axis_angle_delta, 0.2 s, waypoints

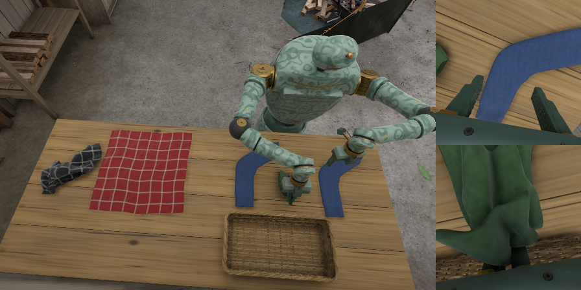R 652 -88 835, 32 -1 -95, 0 100 -1, 8. L 503 105 924, 1 0 -100, -16 99 -1, 69. Base. Camera 982 -398 1900, -48 -2 -88, -7 100 1

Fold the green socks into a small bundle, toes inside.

right position: 0.0 0.0 0.1; rotation: -0.28 0.95 -0.15 0.3; gripper: 0.6
left position: 0.0 -0.1 0.0
base: 0.0 0.0 0.0
